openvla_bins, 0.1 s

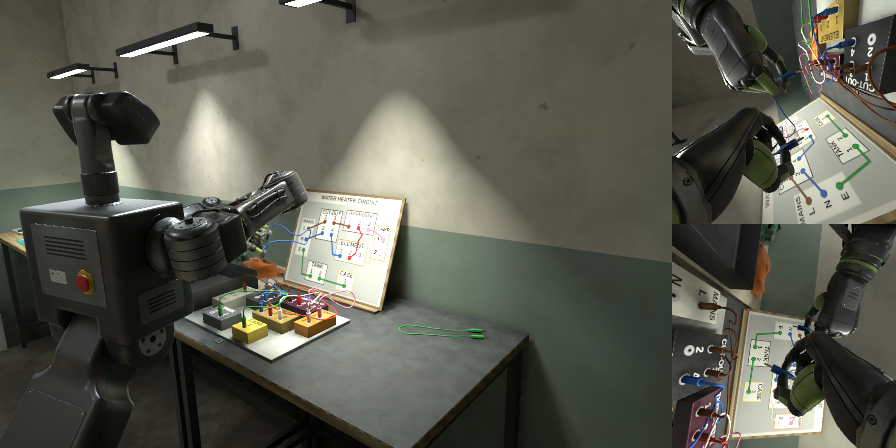R -216 89 1409, 80 54 28, -12 -31 94, 0, tips 18 35 107, 19 56 108, 6 45 62, -10 43 56, -22 42 51. L -217 31 1522, 83 32 45, -45 -6 89, 0, tips 18 -35 106, 19 -56 108, 7 -45 63, -10 -43 56, -22 -42 51. Base. Camera 564, -4 -98 -21

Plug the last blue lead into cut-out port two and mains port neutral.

128 145 131 128 128 128 0 128 128 128 128 128 128 128 128 128 128 128 128 128 128 128 128 141 130 128 128 128 1 128 128 128 128 128 128 128 128 128 128 128 128 128 128 128 128 128 128
